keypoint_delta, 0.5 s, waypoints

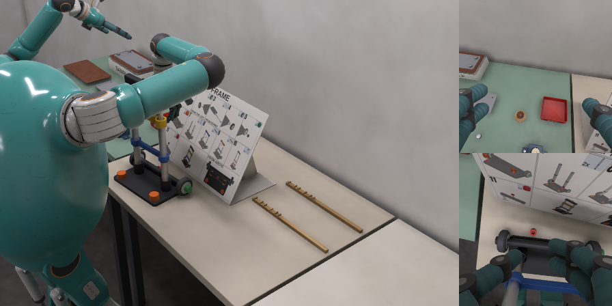R -214 866 1669, -4 100 -3, 82 1 -58, 28, tips 0 -23 146, 12 22 147, -12 22 147. L -392 680 1933, 55 63 54, 70 0 -71, 105, tips 0 62 146, 12 -60 146, -12 -60 146. Base. Camera 1823, 0 52 86, 100 1 0

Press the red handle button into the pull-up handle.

R495523497499500499499500500t500500500i500500500m500500500 L500500500503500497497500503t500501500i500501500m500501500 B500500500
